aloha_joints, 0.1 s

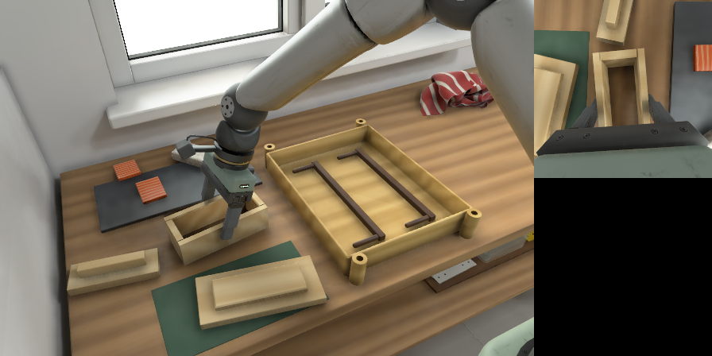R joints 78 41 18 95 12 40 -80, 351 -495 858, 34 4 -94, 12 -99 0, 80. Torso joints 469. Base. Camera 469 43 1384, -30 -72 -63, -91 41 -3
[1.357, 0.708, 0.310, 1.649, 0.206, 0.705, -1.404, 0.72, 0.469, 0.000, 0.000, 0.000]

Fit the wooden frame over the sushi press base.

[1.356, 0.702, 0.309, 1.649, 0.205, 0.710, -1.401, 0.65, 0.469, 0.000, 0.000, 0.000]
